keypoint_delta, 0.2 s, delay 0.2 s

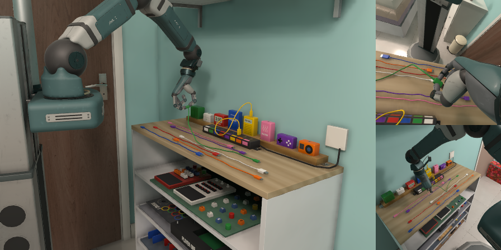R 4 254 1306, 42 89 -18, -90 38 -19, 4, tips 18 33 106, 18 60 108, 7 44 63. Base. Camera 376, 0 24 97, 100 -1 0

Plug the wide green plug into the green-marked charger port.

R512503484509489477519490490t500506497i501494497m500499501 B500500500
